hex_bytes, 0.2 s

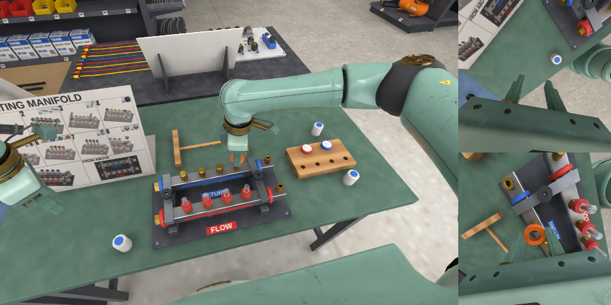R 23 489 363, 1 100 1, -5 1 -100, 41. L -373 409 186, 0 100 0, 75 0 -66, 41. Base. Camera 630, 0 79 61, 100 0 0

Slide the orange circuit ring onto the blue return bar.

7FB8088EC800800800B838008008008008008009FA800800800
